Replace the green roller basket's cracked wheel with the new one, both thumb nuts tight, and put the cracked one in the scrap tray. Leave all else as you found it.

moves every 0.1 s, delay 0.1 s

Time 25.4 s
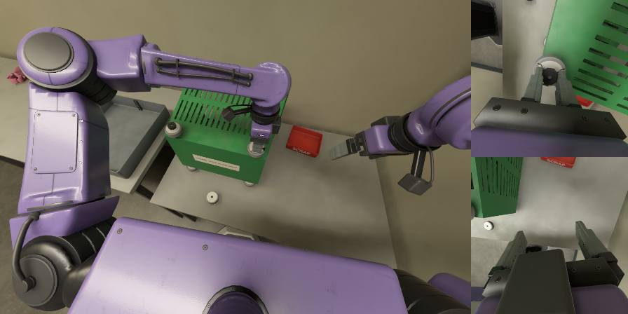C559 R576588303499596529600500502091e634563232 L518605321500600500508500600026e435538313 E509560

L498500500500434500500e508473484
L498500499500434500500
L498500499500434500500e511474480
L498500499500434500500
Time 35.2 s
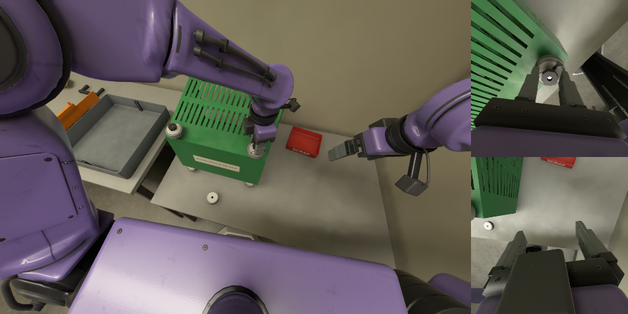C559 R576590303499596529600500502091e634564231 L518606321500600500519500402037e461508277 E509560

L500500500500543500500
L499500500500559500500e477507526
L499500500500564500500
L499500500500565500500e474513530
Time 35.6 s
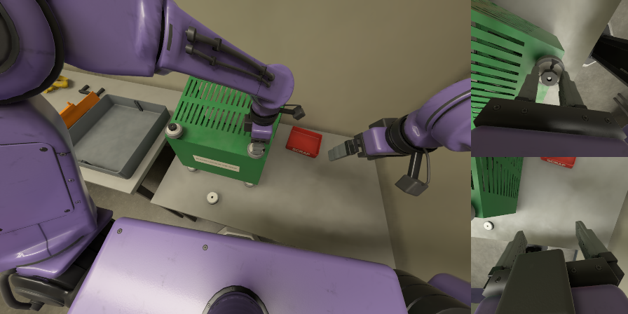C559 R576590303499596530600500502091e634564232 L518606321500600500478500403037e457509281 E509560

L500500500500565500500
L500500500500565500500e477517529
L500500500500564500500
L499500500500564500500e479521528
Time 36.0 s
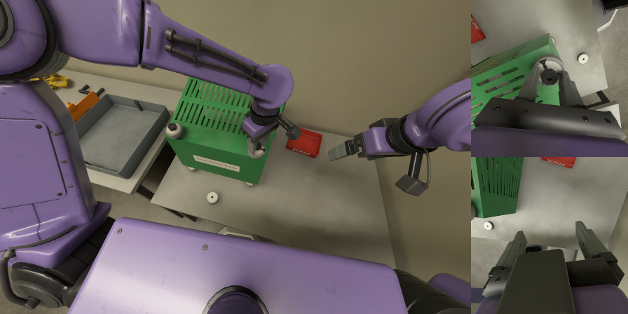C559 R576589303499596530600500502091e634564232 L518606321500600500414500448037e449513291 E509560

L499500500500564500500
L500500500500565500500
L500500500500565500500e485525523
L500500500500565500500
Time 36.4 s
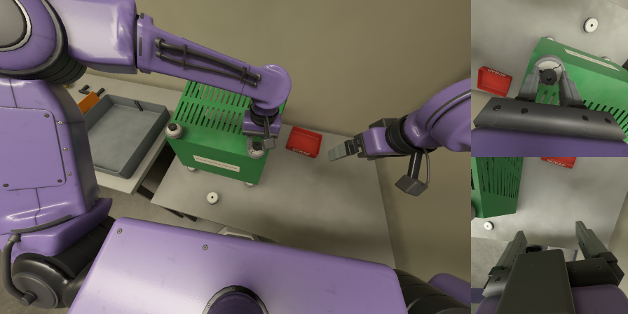C559 R576590303499596530600500502091e634564231 L518606321500600500403500525037e442521301 E509560

L500500500500564500500e487528522
L500500500500564500500
L500501500500565500500e491528518
L500501500500565500500
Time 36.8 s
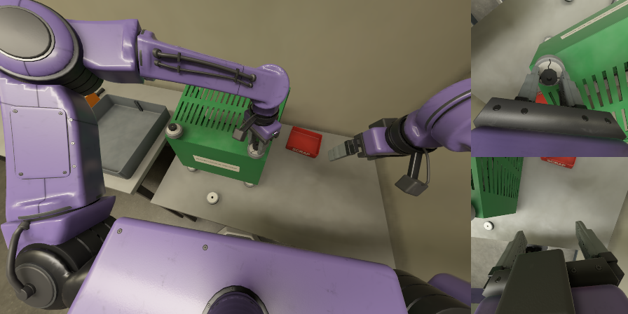C559 R576590303499596530600500502091e634564231 L518606321500600500450500586037e437530308 E509560

L500501500500565500500e493529515
L500500500500564500500
L500500500500564500500e495530513
L500500500500565500500
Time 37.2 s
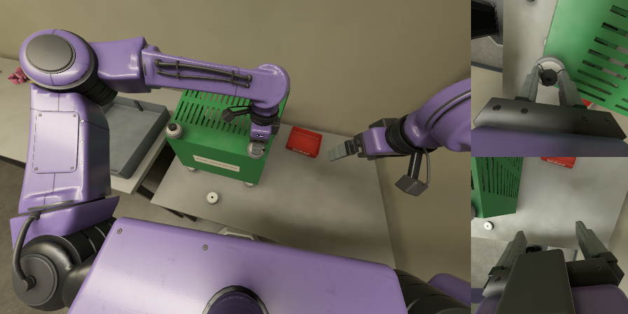C559 R576590303499596529600500502091e634564231 L518606321500600500527500596037e435540314 E509560

L500500500501565500500e497530511
L500500500501565500500
L500500499501565500500e499527508
L499500499500565500500e501528507
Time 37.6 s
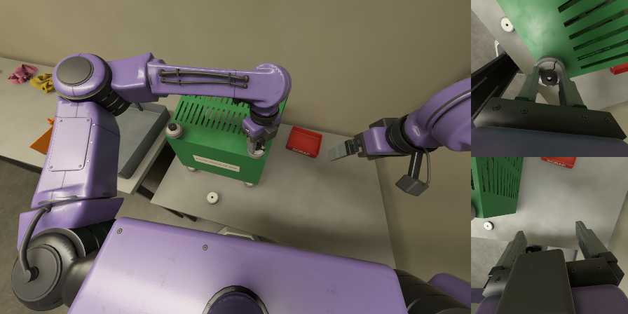C559 R576589303499596530600500502091e634564231 L518606321500600500588500548037e434550317 E509560

L500500499500564500500
L500500500500564500500e504530506
L500500500500564500500
L500501500500565500500
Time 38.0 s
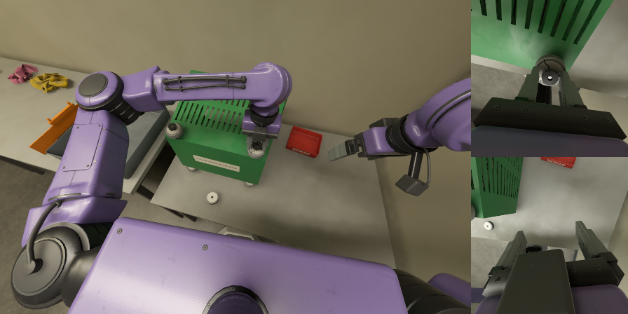C559 R576589303499596530600500502091e634564231 L518606321500600500596500472037e434559320 E509560

L500501500500565500500e505527502
L500500500500565500500
L500500500500561500500e507528500
Re500498500 L500499500501543500500
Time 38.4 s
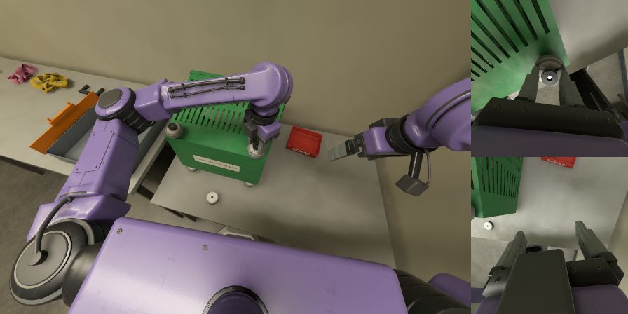C559 R576589303499596529600500502091e634564232 L518605321500600500547500411037e436569321 E509560

hold
hold
L500499500500500500463
hold
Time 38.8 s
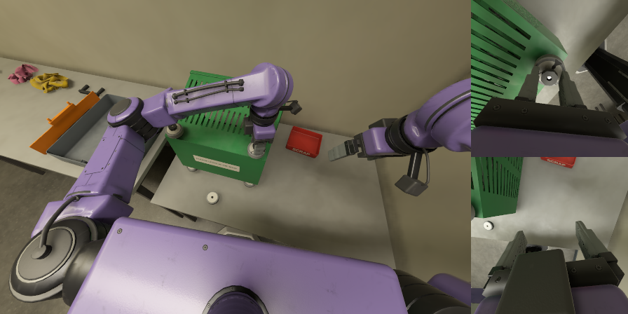C559 R576589303499596529600500502091e634564232 L518606321500600500510500401037e437574321 E509560

hold
hold
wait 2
L499500500500477500500
L499500500500454500500
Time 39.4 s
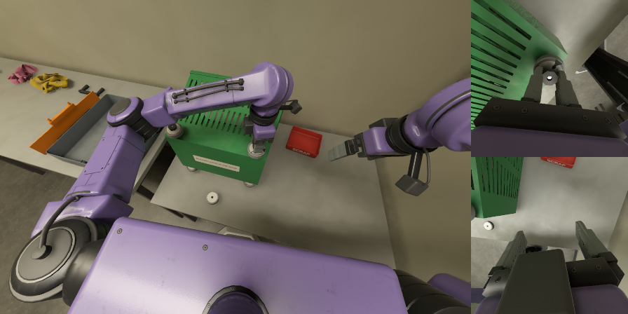C559 R576589303499596529600500502091e634564232 L518606321500600500510500401026e437574321 E509560

L499500500500435500500e492470499
L499500500500431500500
L499500500499431500500e496471497
L499500500499431500500e496471496
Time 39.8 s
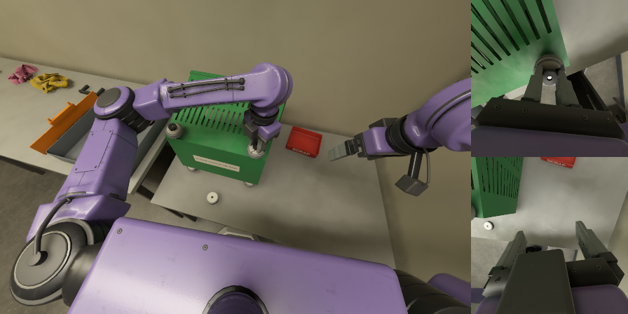C559 R576589303499596530600500502091e634564232 L518606321500600500568500427026e435566321 E509560

L499500500499431500500
L499500500500431500500e499471494
L499500500499431500500
L499500500499431500500e500472492
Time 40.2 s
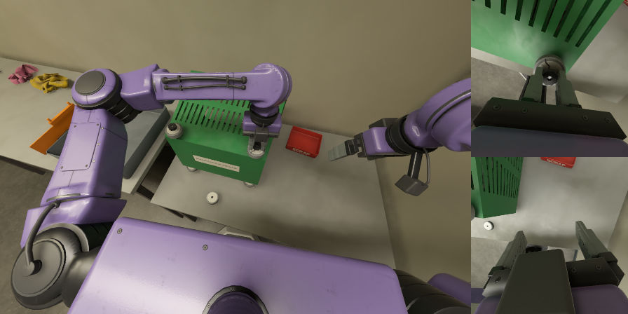C559 R576589303499596529600500502091e634564232 L518606321500600500600500502026e434555319 E509560

L499500500499431500500e501472491
L499500500500432500500
L499500500500432500500e503471489
L499500500500432500500
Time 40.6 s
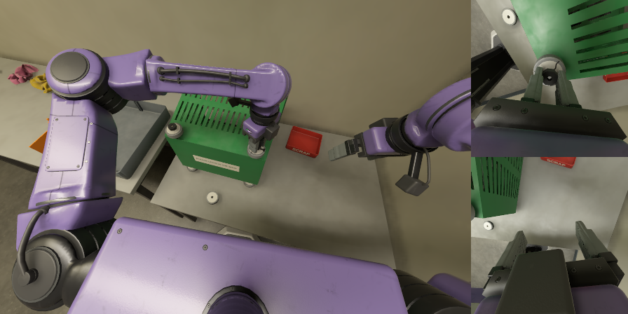C559 R576589303499596529600500502091e634564232 L518606321500600500566500576026e434545316 E509560

L499500500500431500500e505472487
L499500500500431500500
L499500500500431500500e508473484
L499500500500432500500
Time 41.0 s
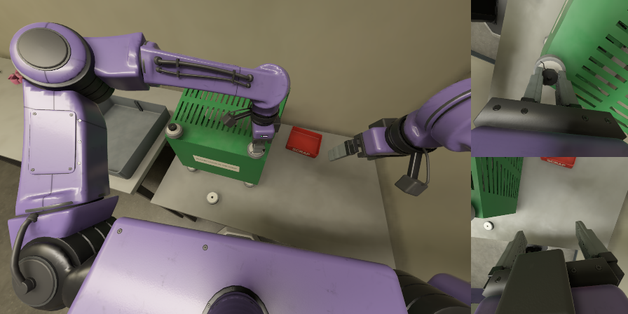C559 R576590303499596529600500502091e634564232 L518606321500600500488500599026e436535311 E509560

L499500500500432500500e511473481
L499500500500432500500
L499500500500432501500e514474478
L499500500500432501500
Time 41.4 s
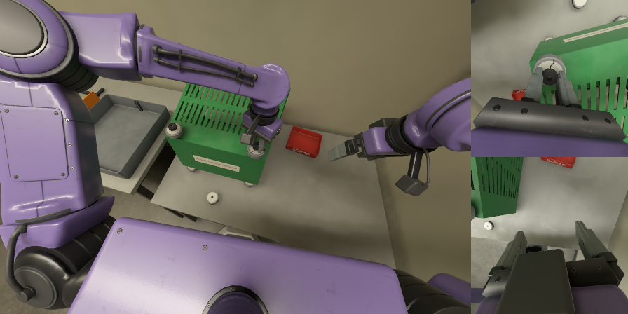C559 R576590303499596529600500502091e634564232 L518606321501600500418500557026e439525304 E509560

L499500500500432500500e517476475
L499500500500431500500
L499500500500431500500e520479473
L499500500500432500500
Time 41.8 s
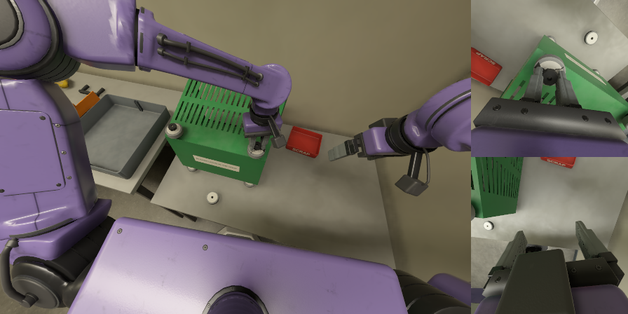C559 R576590303499596529600500502091e634564232 L518606321500600500403500477026e445516295 E509560

L499500500500432500500
L500500500500432500500e525486470
L500500500500432500500
L500500500500435500500
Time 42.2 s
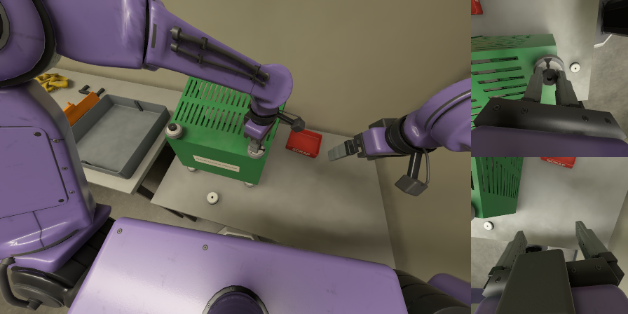C559 R576590303499596529600500502091e634564232 L518606321500600500452500412026e454510285 E509560

L500500500500451500500e518495479
L500500500500470500511
L500500500500488500500
hold
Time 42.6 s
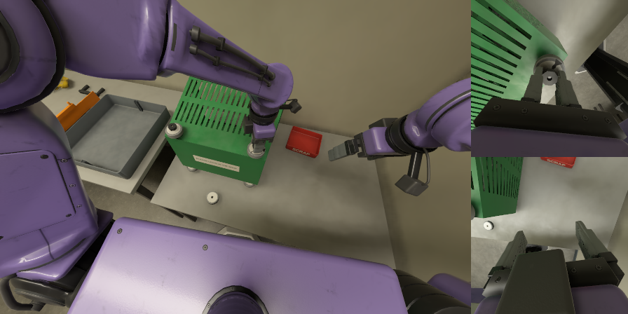C559 R576589303499596529600500502091e634564232 L518606321500600500514500401034e460508277 E509560

hold
L500500500500504500500
L500500500500522500500
L500500500500543500500
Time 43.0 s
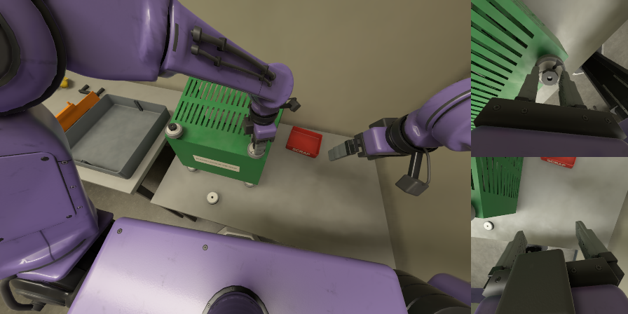C559 R576589303499596529600500502091e634564232 L518606321500600500517500401037e461507277 E509560

L499500500500559500500e477507526
L499500500500564500500
L499500500500565500500e475513530
L500500500500565500500
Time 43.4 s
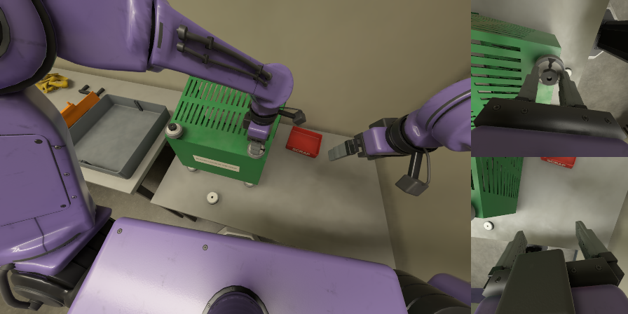C559 R576589303499596530600500502091e634564232 L518606321500600500458500409037e454510284 E509560

L500500500500564500500e477517529
L500500500500564500500
L500500500500564500500e480521527
L500500500500565500500
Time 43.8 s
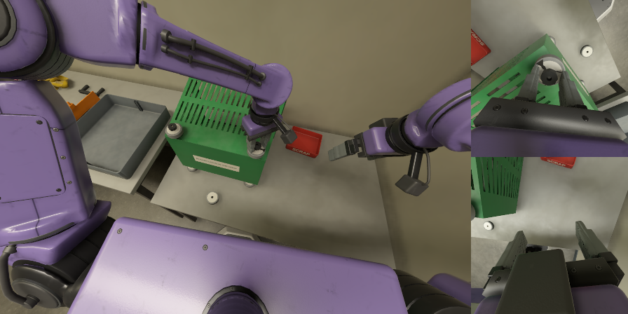C559 R576590303499596530600500502091e634564232 L518606321500600500406500467037e446515294 E509560

L500500500500565500500e483525525
L500500500500564500500
L500500500500564500500e486526522
L500500500500564500500
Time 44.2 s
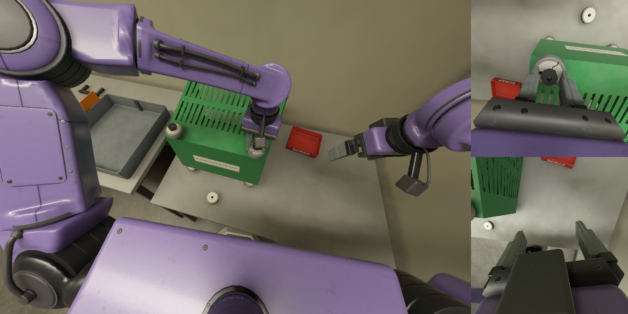C559 R576589303499596530600500502091e634564232 L518606321500600500410500544037e440523303 E509560

L500500500500565500500e489527519
L499501500500565500500
L499501500500564500500e491529517
L500500500500564500500
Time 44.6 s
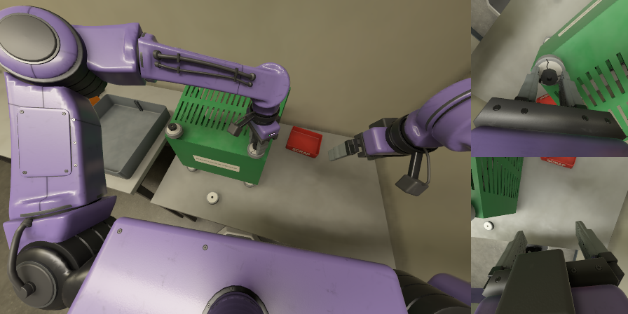C559 R576589303499596530600500502091e634564232 L518606321500600500469500595037e437533310 E509560

L500500500500564500500e494529514
L500500500500565500500
L500500499500565500500e496529512
L500500500500565500500
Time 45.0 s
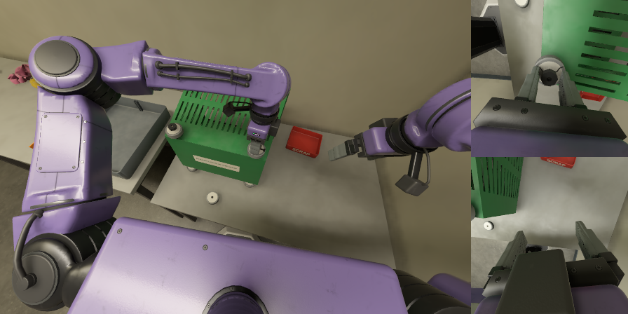C559 R576589303499596529600500502091e634564232 L518606321500600500545500589037e434542315 E509560

L500500500500564500500e499530510
L500501500501564500500
L500500500500564500500
L500500499500565500500e501527506
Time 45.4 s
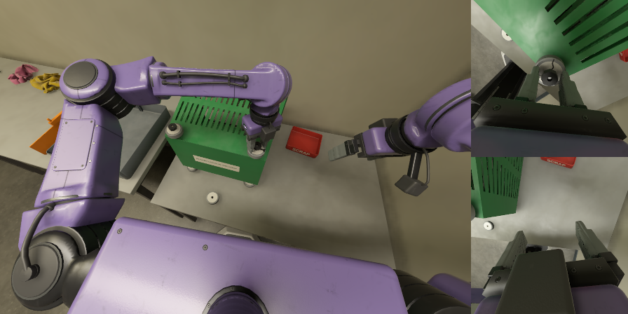C559 R576590303499596529600500502091e634564232 L518606321500600500595500530037e434552318 E509560

L500500500500565500500
L500501499500565500500e503531505
L500500500500565500500
L500500500500565500500e506531503
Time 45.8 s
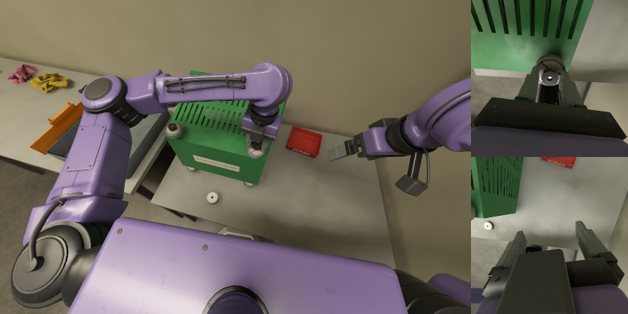C559 R576590303499596530600500502091e634564232 L518606321500600500588500453037e435562320 E509560

L500500500500564500500
L500501500500561500500
L500501500500542500500
L500500500500521500500
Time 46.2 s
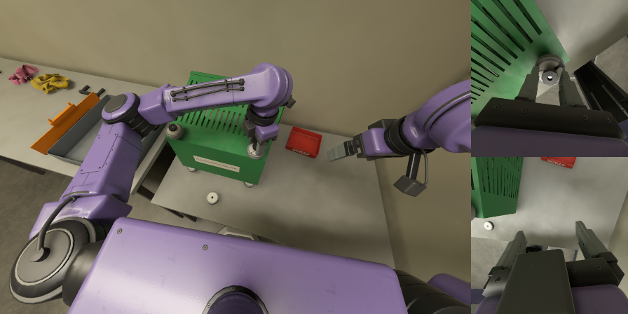C559 R576590303499596530600500502091e634564231 L518606321500600500529500404037e436572321 E509560

hold
L500499500500501500463
hold
hold
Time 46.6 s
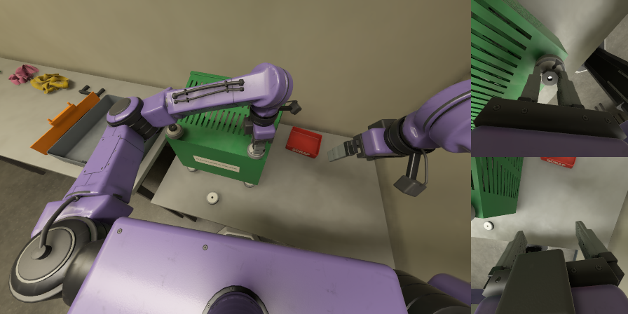C559 R576590303499596529600500502091e634564231 L518606321500600500510500401026e437574321 E509560

hold
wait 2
L500500500500477500500e497493501
L500500500500455500500
L500500500500437500500e493474499
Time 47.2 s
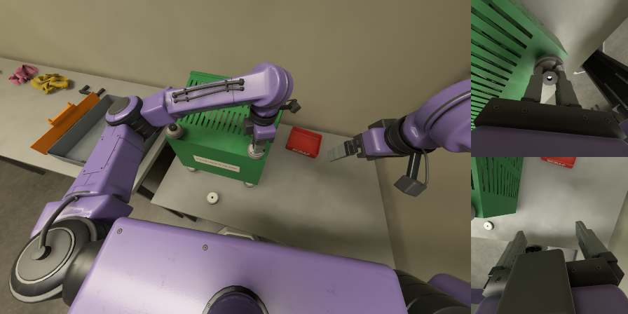C559 R576590303499596529600500502091e634564231 L518606321500600500523500403026e437573321 E509560

L500500500500434500500e493471498
L500500500500434500500e494472497
L500500500500434500500e497473497
L499500500500434501500
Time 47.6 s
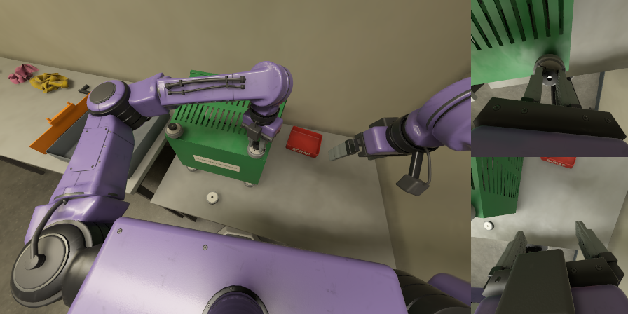C559 R576589303499596530600500502091e634564232 L518605321501600500586500449026e435563320 E509560

L499500501500434500500e498470494
L499499501500434500500e499471493
L499499501500434500500
L499499501500434500500e501472492
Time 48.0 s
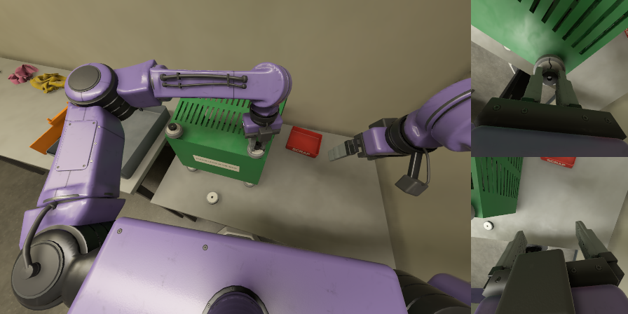C559 R576589303499596529600500502091e634564232 L518605321500600500596500527026e434553319 E509560

L499499500500434500500
L499499500500434500500e503473490
L499499500500434500500
L499499500500434500500e504473487
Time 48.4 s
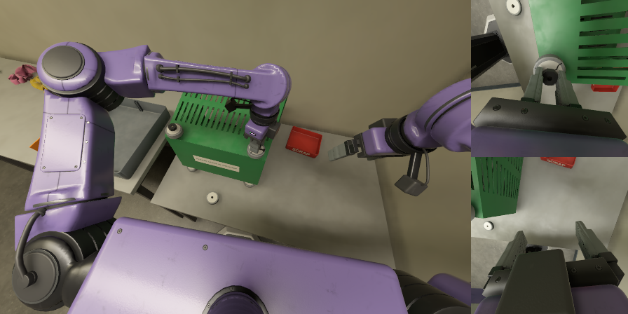C559 R576590303499596529600500502091e634564232 L518606321500600500547500588026e434543315 E509560

L499499500500434500500
L499499500500434500500e507473485
L499499500500434500500
L499499500500434500500e509473482
